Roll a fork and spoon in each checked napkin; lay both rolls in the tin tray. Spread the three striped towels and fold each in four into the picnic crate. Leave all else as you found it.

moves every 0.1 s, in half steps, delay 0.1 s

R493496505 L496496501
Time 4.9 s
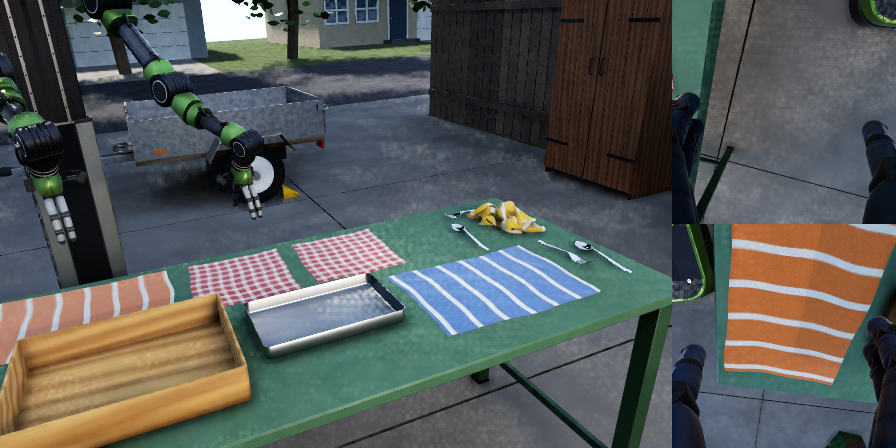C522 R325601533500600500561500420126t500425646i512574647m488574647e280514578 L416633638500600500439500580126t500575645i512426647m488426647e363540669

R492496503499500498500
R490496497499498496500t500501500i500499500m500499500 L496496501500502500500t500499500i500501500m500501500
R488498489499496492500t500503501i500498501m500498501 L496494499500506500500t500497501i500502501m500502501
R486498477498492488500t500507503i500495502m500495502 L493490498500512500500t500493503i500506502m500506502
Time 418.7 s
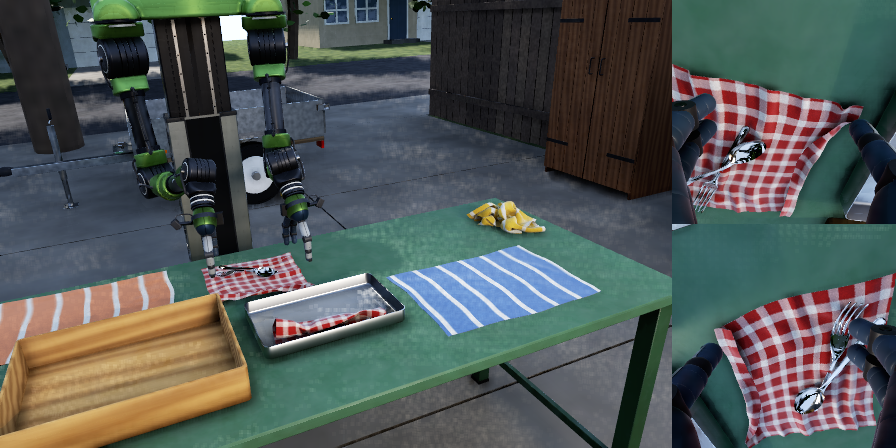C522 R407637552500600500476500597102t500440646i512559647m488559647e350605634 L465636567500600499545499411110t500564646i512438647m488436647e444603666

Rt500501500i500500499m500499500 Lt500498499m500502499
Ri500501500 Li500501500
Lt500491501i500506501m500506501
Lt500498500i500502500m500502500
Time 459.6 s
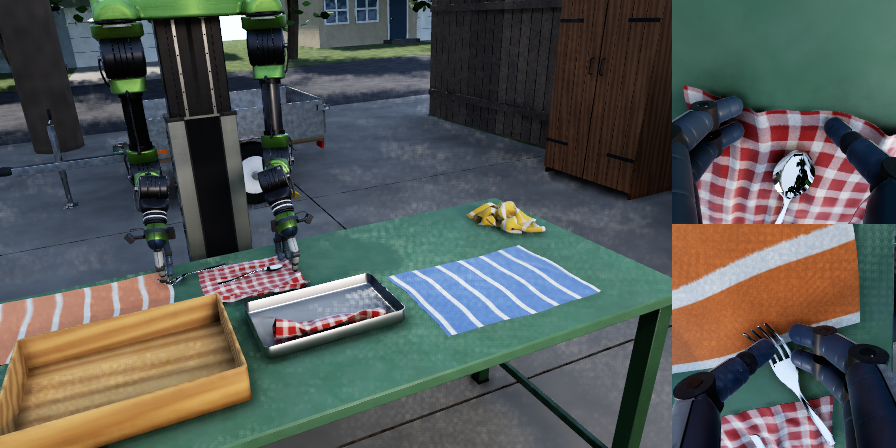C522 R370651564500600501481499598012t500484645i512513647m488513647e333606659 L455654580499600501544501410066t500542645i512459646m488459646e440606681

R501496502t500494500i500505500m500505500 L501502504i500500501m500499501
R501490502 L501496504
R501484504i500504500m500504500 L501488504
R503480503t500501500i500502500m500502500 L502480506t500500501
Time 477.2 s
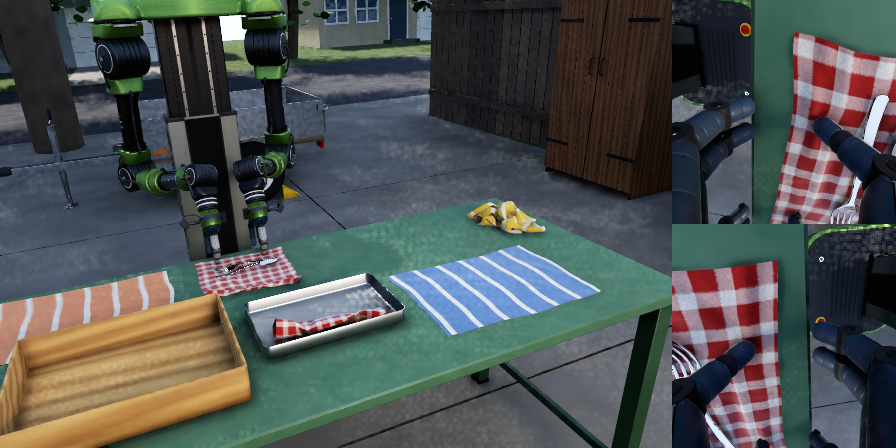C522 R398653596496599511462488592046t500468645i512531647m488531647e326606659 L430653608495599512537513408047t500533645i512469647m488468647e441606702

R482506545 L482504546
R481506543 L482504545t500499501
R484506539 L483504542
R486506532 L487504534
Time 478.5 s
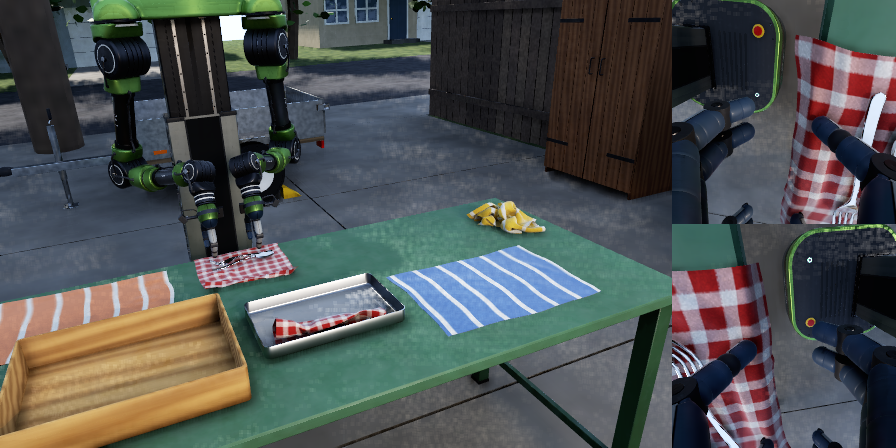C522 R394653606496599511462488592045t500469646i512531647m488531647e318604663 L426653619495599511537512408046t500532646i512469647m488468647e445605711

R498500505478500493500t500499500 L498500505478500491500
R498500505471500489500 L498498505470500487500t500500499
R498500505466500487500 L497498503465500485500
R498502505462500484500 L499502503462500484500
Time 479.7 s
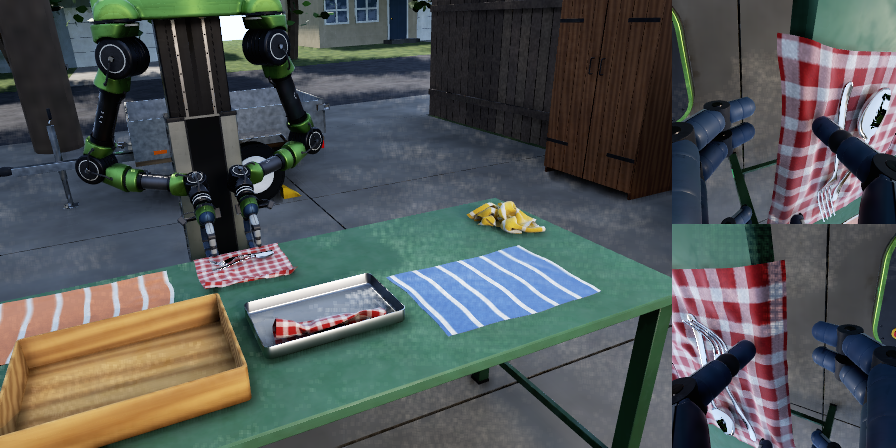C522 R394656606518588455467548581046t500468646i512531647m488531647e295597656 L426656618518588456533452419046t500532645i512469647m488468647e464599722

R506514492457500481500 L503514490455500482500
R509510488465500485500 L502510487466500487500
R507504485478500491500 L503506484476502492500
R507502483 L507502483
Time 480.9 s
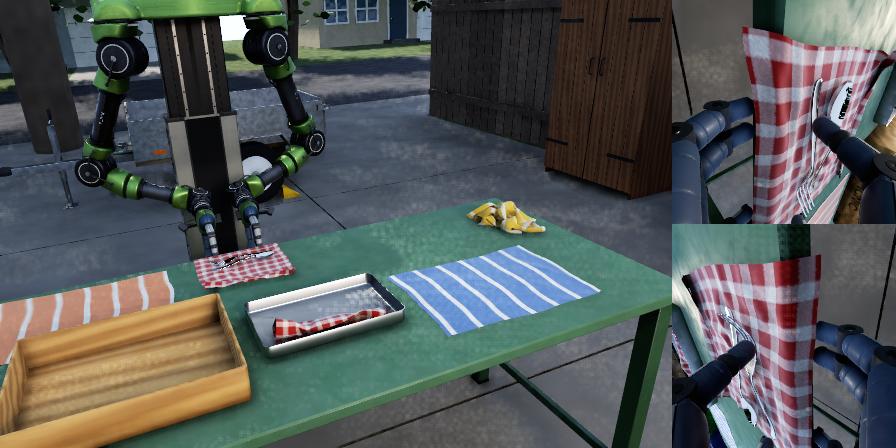C522 R396656601527570434474571565046t500468646i512531647m488531647e296598651 L428656613527571434527429435046t500532645i512469647m488468647e466599718

R498486507 L498484507
R498488507 L496488506
R498492505 L498490505
R499494503
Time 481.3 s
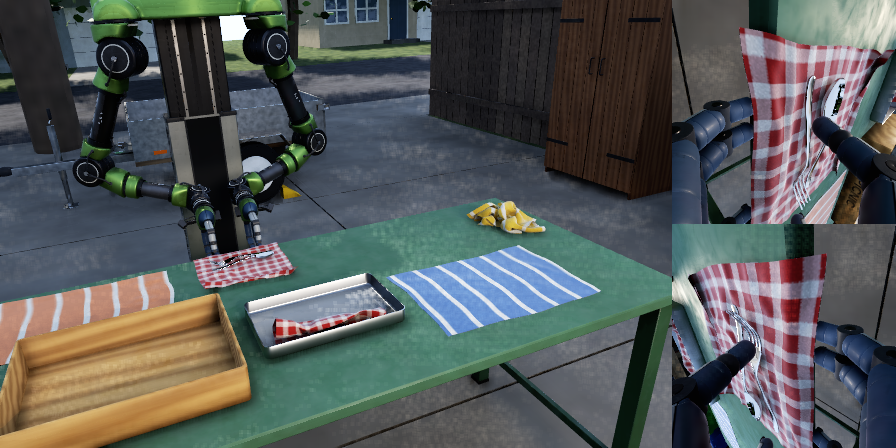C522 R395654602527570434474571565046t500468646i512531647m488531647e295597651 L428653614527571434527429435046t500532645i512469647m488468647e467599718

hold
hold
hold
R499502503t500501500m500499500 L499502503t500497500i500503500m500503500
R498502505t500504499i500497499m500497499 Lm500503499
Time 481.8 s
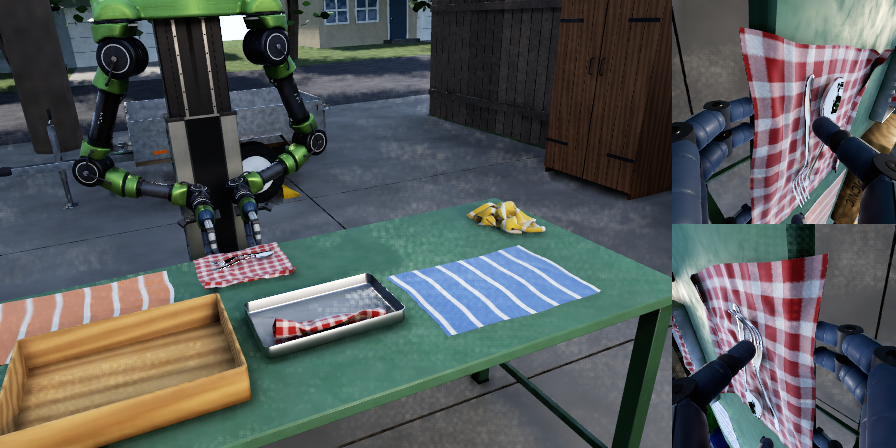C522 R395653602527570434474571565046t500468646i512531647m488531647e295597650 L427653614527571434527429435046t500532645i512469647m488469647e468599718

R498504505t500504500i500497500m500496500 L498504505i500503500m500504500
R498504505t500505500i500495500m500495500 Lt500498500m500502500
R498504505t500505500m500496500 L498504505t500494499i500505499m500506499
Rt500505500i500495500m500495500 L498502505t500495500i500505500m500505500
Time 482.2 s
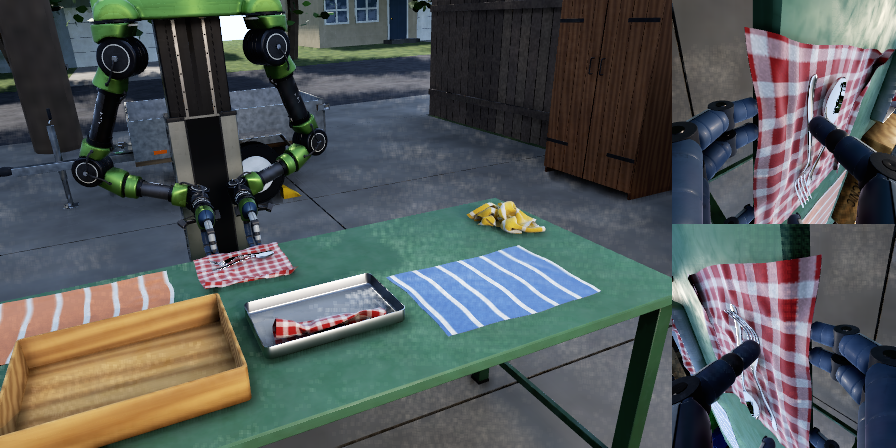C522 R395654602527570434474571565037t500473646i512527646m488527647e295597650 L427654615527571434526429435040t500529645i512472647m488472647e468599718

R499502504t500505500i500495500m500495500 L498502505t500496500i500505500m500505500
R499502504t500505500i500495500m500495500 L499502504t500496501i500504501m500504501
R499502504t500505500i500495500m500495500 L499502504t500496500i500504500m500505500
R498502505t500505500i500495500m500495500 L499502504t500496500i500505500m500505500
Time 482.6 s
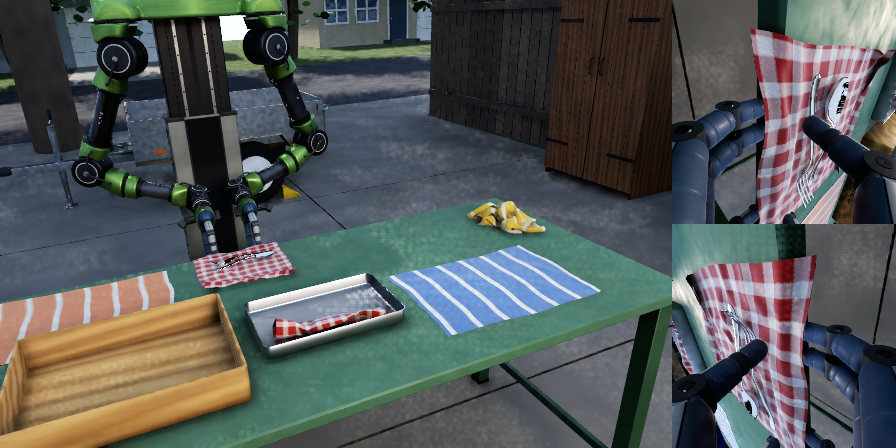C522 R395654603527570434474571565026t500479645i512522646m488521647e295597649 L427654616527571434527429435028t500523645i512477647m488478647e468599717

Rt500505500i500495500m500495500 L498502505t500495500i500505500m500506500
R497502503t500505500i500495500m500495500 Lt500495500i500505500m500505500
R499502503t500505500i500495500m500495500 L499502503t500495500i500505500m500505500
R499502503t500504500i500495500m500495500 L499502503t500495500i500505500m500505500
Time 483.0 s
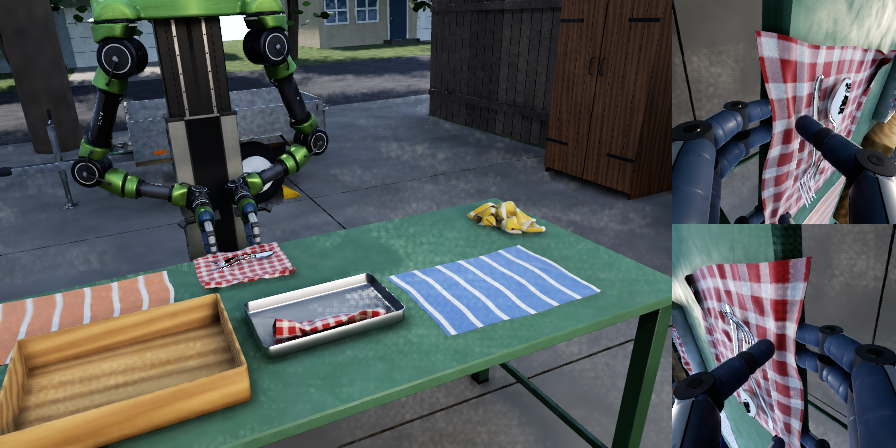C522 R395655604527570434474571565014t500485645i512516646m488515647e295597648 L427655616527571434526429435017t500517645i512483647m488484647e469599717

Rt500501500i500499500m500499500 Lt500496500i500505500m500504500
Rt500505498i500496499m500496499 Lt500497499i500503499m500503499
Rt500501500i500498500m500498500 Lt500498500i500503500m500501500
Rt500503499i500497499m500497499 Lt500495499i500504499m500504499
R499500503t500501501i500498501m500498501 Lt500491496i500507497m500508497
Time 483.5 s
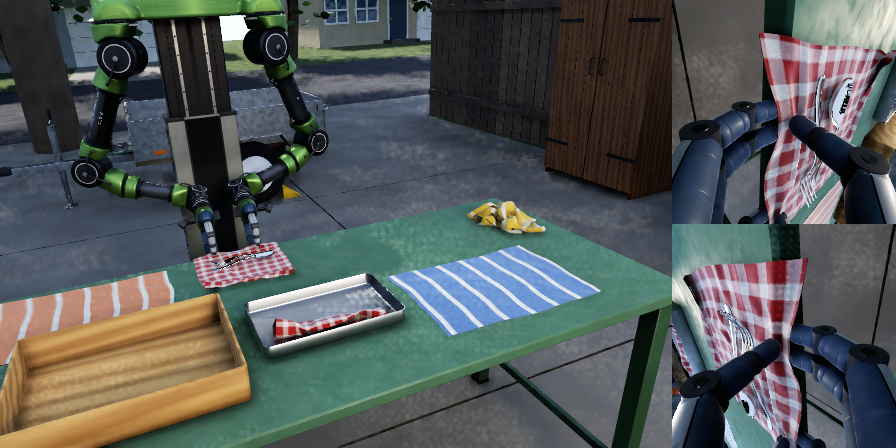C522 R394655604527570434474571565005t500489645i512512646m488511646e295597648 L427655616527571434526429435007t500512645i512488646m488489646e469599717

Rt500503501i500496501m500496501 L501500502t500487494i500510496m500511496
Rt500503501 Lm500509496
Rt500505500i500494500m500494500
Rt500505500i500494500m500493500 Lm500506498
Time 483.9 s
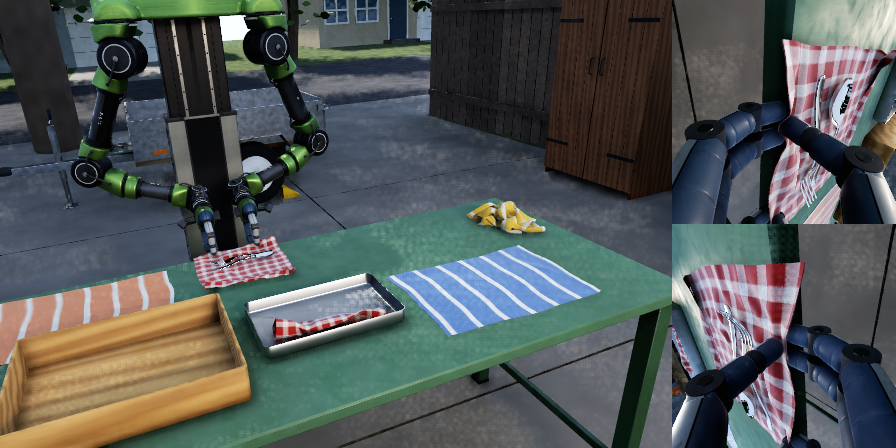C522 R394655604527570434474571565000t500491646i512508647m488508647e295597648 L427655616527571434527429435000t500506642i512493645m488495644e469599717

Rt500506499i500494499m500493499
Rt500504498i500496498m500496498
Rt500511495i500491496m500491495 Li500506498
Rt500515492i500487494m500487493 L498500501
Rt500516492i500487494m500486494
Rt500516492
Rm500487494 L501500502m500506497
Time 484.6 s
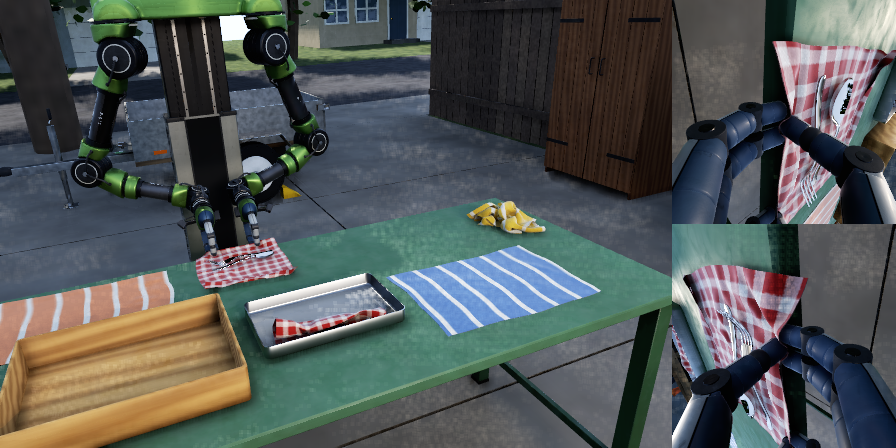C522 R394655604527570434474571565000t500494646i512504647m488504647e295597648 L426655617527571434527429435000t500506643i512494645m488495645e469599716

hold
hold
hold
hold
R500502500
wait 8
R502490493510500503500 L502488495508500504500
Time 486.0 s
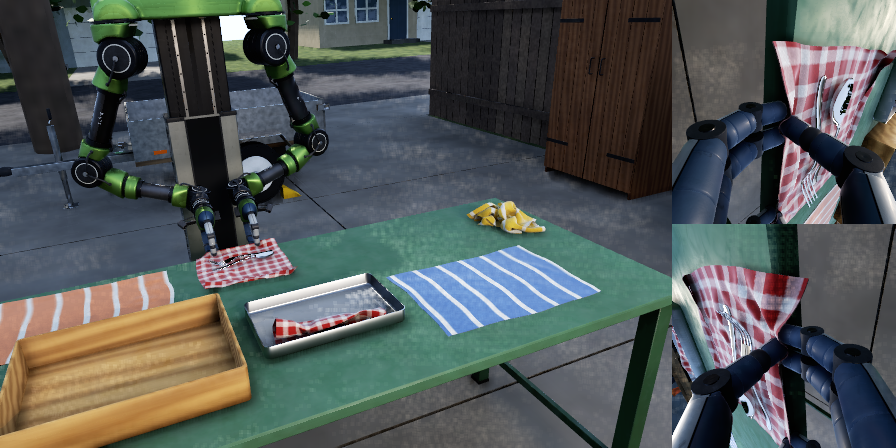C522 R394655604527570434474571565000t500494646i512504647m488504647e295597648 L427655617527571434526429435000t500506643i512494645m488495645e469599716

R504478488517502507500 L505478490517500507500
R506466481527502510500 L509464482527500512500
R509458478532502512500t500511495i500490496m500489495 L510460480532500514500
R512458473536502513500t500509496i500492497m500491496 L510458475535500515500
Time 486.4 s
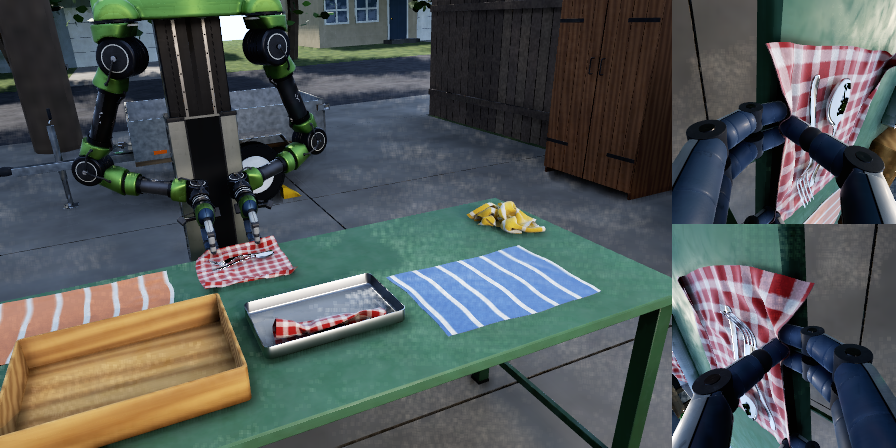C522 R395652602523578442471563572000t500495646i512505647m488505648e294597651 L427652615524578442529438428000t500506643i512494645m488495645e467598719

R512460473539502514500 L512462474537500515500
R512464473537500515500t500510495i500491496m500490496 L512464473537500515500
R512466473537500515500t500511494i500490495m500489495 L513468472537500515500
R511470471537500515500t500512494 L513470470537500515500
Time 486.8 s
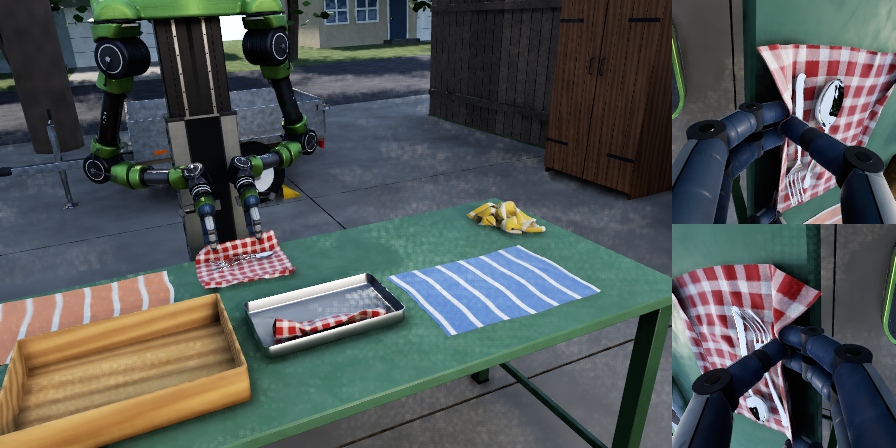C522 R397646598516590460468543584000t500495646i512505647m488504648e299598661 L429646611517590460534457416000t500506643i512494645m488495645e459600722

R513474470537500515500t500513494i500489495m500488495 L513474470537500515500
R512478473534498513500t500514493i500488495m500488494 L512478473532500514500
R509484478527498512500t500515493m500487494 L509484478528502513500
R505490485518498509500t500515492i500487494 L505490485518502509500
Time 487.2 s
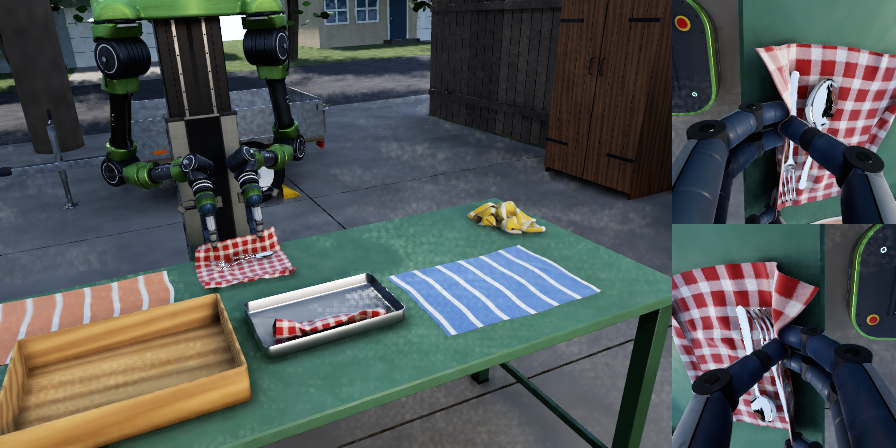C522 R399643594509598480465522591000t500495646i512504647m488504647e312602664 L430642607508597479537478410000t500506643i512494645m488495645e448603716

hold
hold
hold
hold
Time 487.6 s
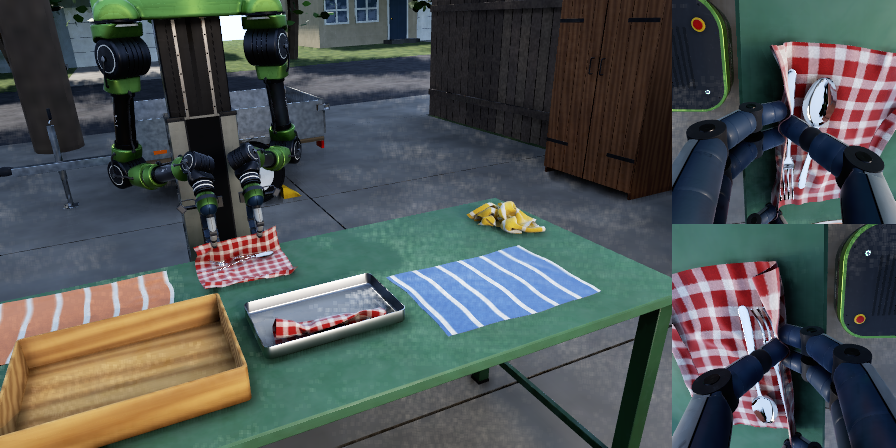C522 R399642593506599485464516592000t500495646i512504647m488504647e317604662 L431642605506599485537484408000t500506643i512494645m488495645e445605711

hold
hold
hold
hold
hold
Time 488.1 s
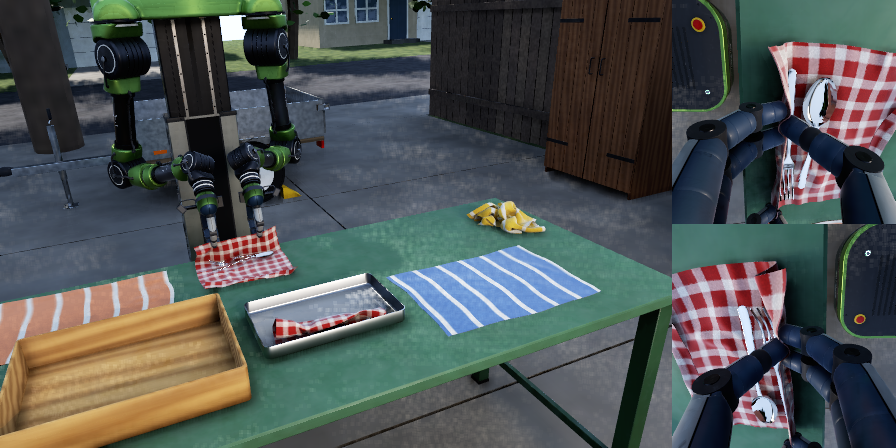C522 R399642593506599485464516592000t500495646i512504647m488504647e317604662 L431642605506599485537484408000t500506642i512494645m488495645e445605711

hold
hold
hold
hold
